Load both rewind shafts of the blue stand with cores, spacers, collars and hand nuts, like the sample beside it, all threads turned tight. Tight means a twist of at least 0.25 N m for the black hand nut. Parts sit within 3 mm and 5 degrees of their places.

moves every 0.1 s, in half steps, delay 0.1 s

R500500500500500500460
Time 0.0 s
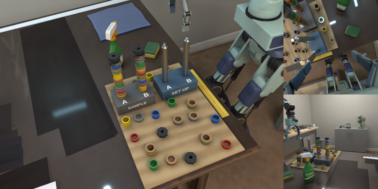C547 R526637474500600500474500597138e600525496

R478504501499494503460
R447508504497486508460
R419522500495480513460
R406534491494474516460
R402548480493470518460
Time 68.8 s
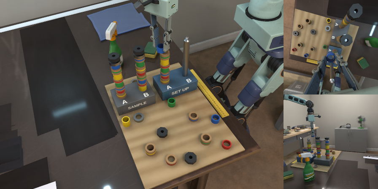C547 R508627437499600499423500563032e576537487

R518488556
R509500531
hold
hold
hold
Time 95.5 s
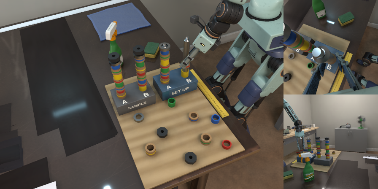C547 R533674451459588523549500587037e593536465

R500514500
hold
R499500498
hold
R499500498500500500516
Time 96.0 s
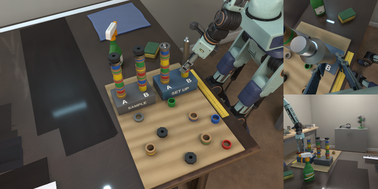C547 R533675451459588523549500587037e593537463

hold
hold
hold
R505500498
R523504479
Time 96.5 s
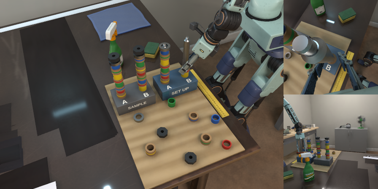C547 R534676451459588523549500587053e593537463

R544510457
R552514434
R552518418
R546518406
R539518404
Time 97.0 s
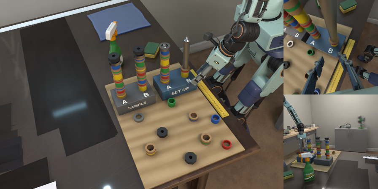C547 R546679432459588523549500587053e596541453

R535518401
R533518400e498538455
R533518400e498540455
R531518408
R529516422
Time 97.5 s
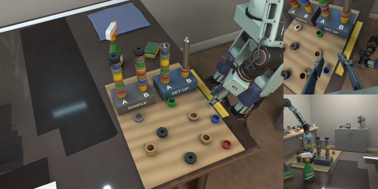C547 R556684405459588524549499587053e597553440

R520514445
R509506472497500499500
R502502490
hold
hold
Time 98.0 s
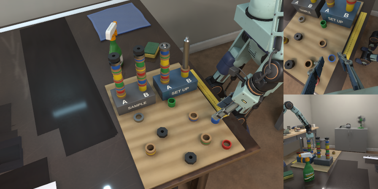C547 R559686397459588523549500587053e598556436

hold
hold
R498526501
R496550502
R498550501
R499534503
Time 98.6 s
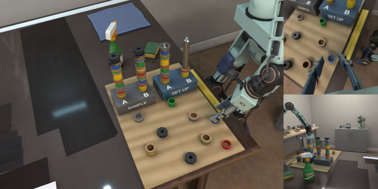C547 R558694397459588523549500587053e597561432

R501516502
R500506500
hold
R500500500500500500476
hold
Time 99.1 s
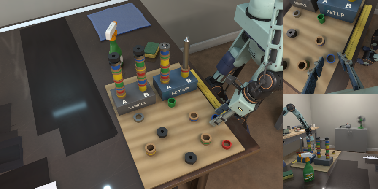C547 R558696398459588523549500587053e597563431

hold
hold
hold
hold
R500500500500500500496
hold
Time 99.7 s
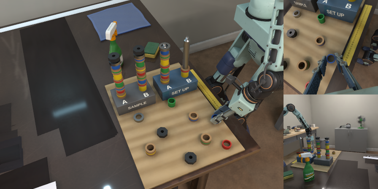C547 R558696398459588523549500587031e597563431

hold
hold
hold
R496470506
R492438517
R487416530
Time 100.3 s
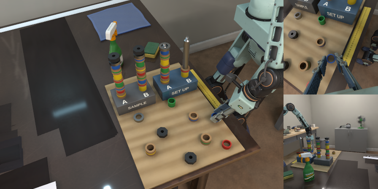C547 R557689399459588522549500587031e598557435

R481414541e494436562
R477414547
R473412553
R476412554
R476414554
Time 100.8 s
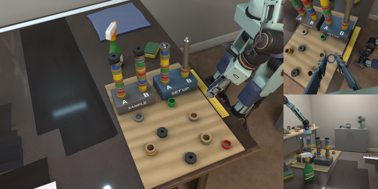C547 R551665412459589522549501587031e598540454

R477418556
R475416557503500501500
R476416559
R476418559
R473422562
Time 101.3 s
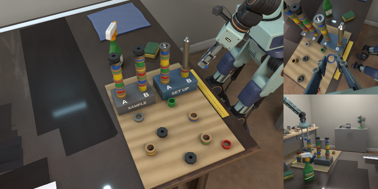C547 R545642428459588522549500587031e605528475

R470428566
R465438574
R462452578
R468474566
R476492550
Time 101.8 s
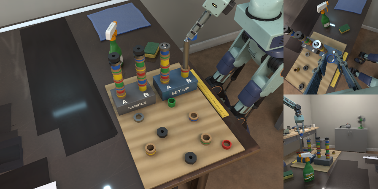C547 R536628448459589522549500587031e613524491

R485498526
R494500507
hold
hold
hold
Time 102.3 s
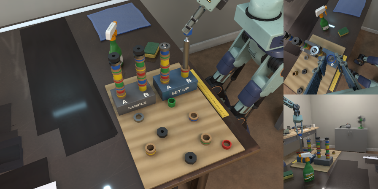C547 R534628451459588523549500587031e613523492

hold
R498522501
R498542501
R498542501
R500538500
R500556500
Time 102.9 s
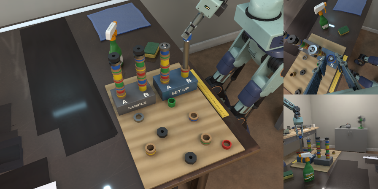C547 R533636451459588523549500587031e610524488

R500582500
R500596500
R500596500
R500594500
R500588500
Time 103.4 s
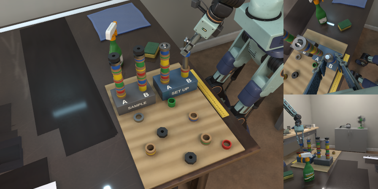C547 R533659451459588524549499587031e598530474

R500566500
R500538500
R500514500
hold
R500502500
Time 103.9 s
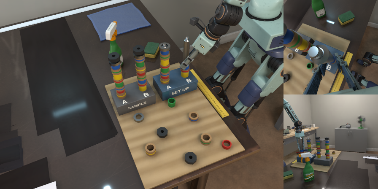C547 R533671451459588523549500587031e594534467

hold
R500502500500500500528
hold
hold
hold
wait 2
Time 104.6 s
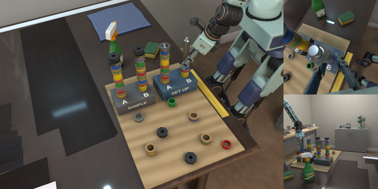C547 R533671451459588523549500587047e594534467

hold
hold
R503500497
R522506480498492496500
R543512459494486492500
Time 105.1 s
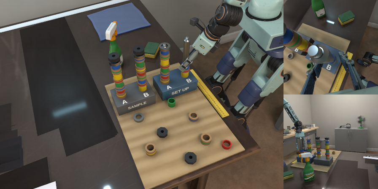C547 R535672449460589522547500588059e594534467

R548516435493480488500
R539518415493476484500
R524518404494474481500
R512518399494474481500
R503518398495474483500
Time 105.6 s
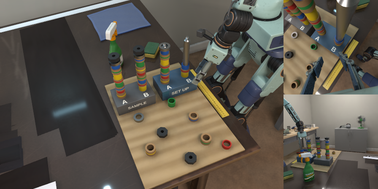C547 R544676427470595509526499596059e590538464

R498516400495474483500
R495516399495474483500e437542486
R494516402496476482500
R495516399496476482500
R498516400498474481500
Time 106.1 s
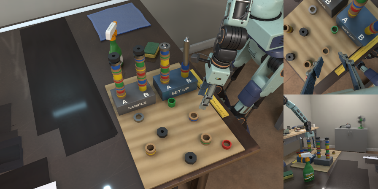C547 R544680402483599502505499600059e574550458

R500516400498474481500
R498516407499476483500
R499514422499480487500
R498510446499486492500
R500504470498492496500
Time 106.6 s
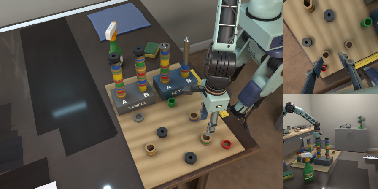C547 R544685376499600501482499598059e565569448

hold
hold
hold
hold
hold
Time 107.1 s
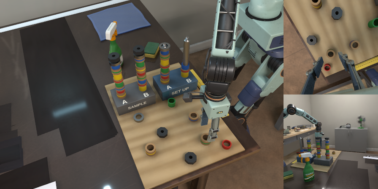C547 R544685375500600500481500598059e565569447

R500526500
R500552500
R499554498
R499536498e489524496
R502516499e491514500
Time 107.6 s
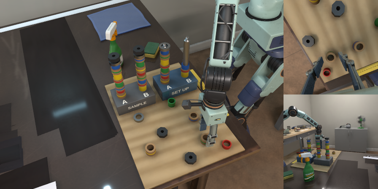C547 R543695375500600500481500598059e563575445

Re497504499
hold
R500500500500500500475
hold
hold
hold
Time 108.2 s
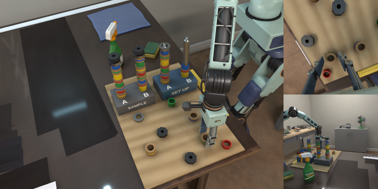C547 R544695375500600500481500598042e562576445

hold
hold
R500500500500500500496
hold
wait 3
R502468510500498500500
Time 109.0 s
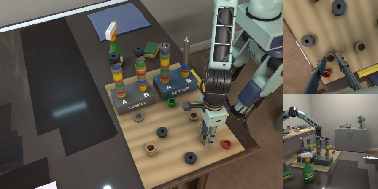C547 R544695375500600500481500598037e562576445

R508436523500494500500
R511418541499492498500
R513418555501494497500
R509416566502494499500
R509418570502494499500
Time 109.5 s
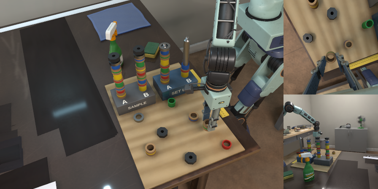C547 R546677385500600499476501597037e566556459

R504422575502496499500
R501424576502496499500
R497424578502494499500
R494424577e531452571
R489426579501496497500
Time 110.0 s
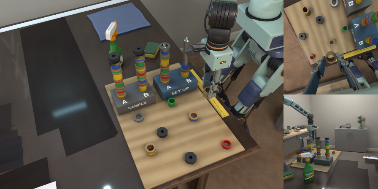C547 R546656406499600499472501596037e576539479

R483428580501496497500
R480430579502496499500
R478432580504496498500
R473434582502496499500
R467438584502496499500
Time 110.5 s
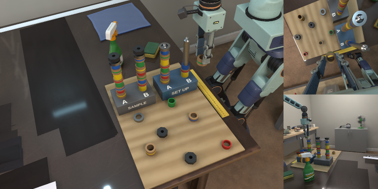C547 R540634430500600499468501595037e590529494

R466444587502496499500
R465452585502496499500
R472466576502496499500
R484482557
R493494529
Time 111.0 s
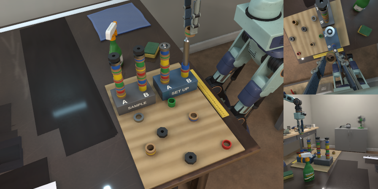C547 R533624449500600499465501594037e600525499

hold
hold
hold
R499534498
R499566498
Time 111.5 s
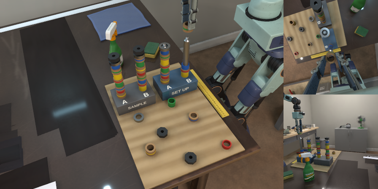C547 R532624452500600500465500594037e599526499

R497562499
R499542498499498503500
R502550499
R500568500
R498580501
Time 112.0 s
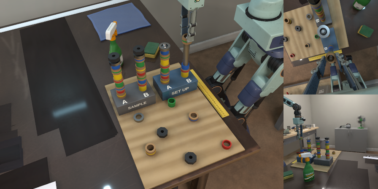C547 R532643452500600500464500593037e591528499

R500580500e448520501
R500580500e445524500
R500576500
R500556500
R500536500500502500500
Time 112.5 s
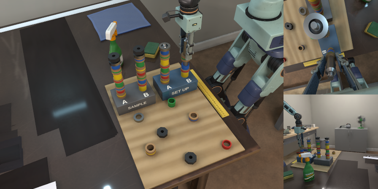C547 R532662452500600500464500593037e578534498

R500514500
hold
R500500500
hold
R500500500500500500516
hold
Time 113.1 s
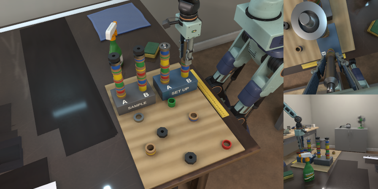C547 R532665451500600500465500594036e577535498

hold
hold
R504500500
R533500501
R563500494
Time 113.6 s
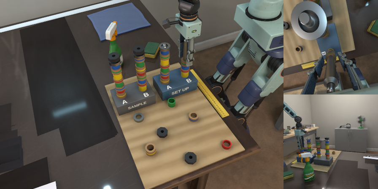C547 R533665452500600500465500594053e578534498

R575502467
R570508436
R551516412
R533520400
R520524397
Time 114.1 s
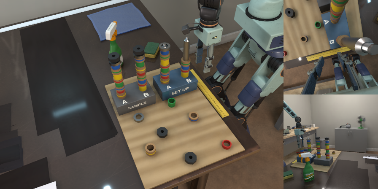C547 R550667436499600500465499594053e580534487

R516524397e460538439
R514526398
R511530395
R511530395
R511530397
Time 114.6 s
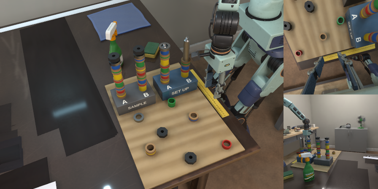C547 R554675408500600501465499594053e571546467

R514532398
R515534400
R517534399
R519530404e500562436
R520524421
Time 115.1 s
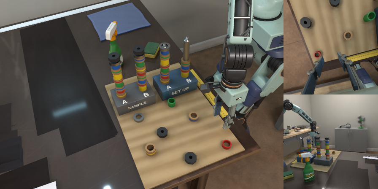C547 R559684379500600501465499594053e570563447

R515516445
R509508470
R502502490
hold
hold
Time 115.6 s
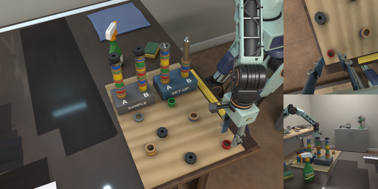C547 R562687369499600500465500594053e571568442

R500526500
R500552500
R500552500
R498536501
R500518500
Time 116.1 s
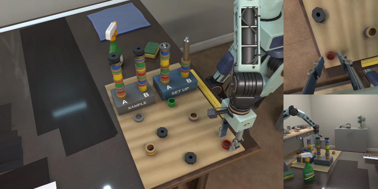C547 R562696369500600500464500593053e571574439

hold
hold
R500500500499500498476
hold
R500500500500500500500
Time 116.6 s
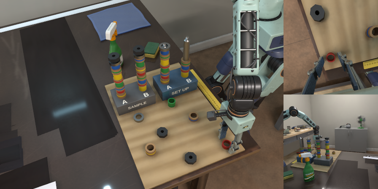C547 R562697369500600500465500594050e570574439

hold
hold
hold
hold
R500500500500500500495
hold
